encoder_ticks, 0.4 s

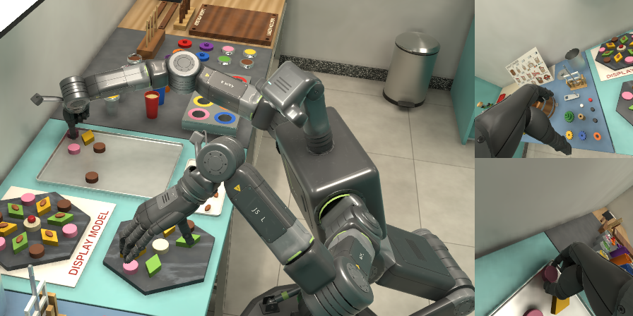R joints 125 40 -123 50 -103 87 -81, 673 -514 23, 0 0 -100, 0 -100 0, 19, tips 15 22 125, 15 69 126, 7 43 74, -10 40 66, -22 39 59. L joints 146 54 -83 92 90 -98 39, 546 287 300, 0 0 -100, -100 0 0, 96, tips 15 12 123, 21 -106 124, 4 -106 125, -13 -107 122, -28 -104 102. Torso joints 94. Base. Camera 687 1130 1139, -25 -76 -60, -96 26 7
3475,2501,654,2622,878,3039,1127,19,15,22,125,15,69,126,7,43,74,-10,40,66,-22,39,59,3706,2658,1108,3100,3077,938,2491,96,15,12,123,21,-106,124,4,-106,125,-13,-107,122,-28,-104,102,94,0,0,2048

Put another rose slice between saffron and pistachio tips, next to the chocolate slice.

3480,2501,655,2623,878,3043,1124,4,15,27,124,16,63,124,7,43,71,-10,40,63,-21,39,58,3706,2658,1108,3100,3077,938,2491,96,15,12,123,21,-106,124,4,-106,125,-13,-107,122,-28,-104,102,94,0,0,2048
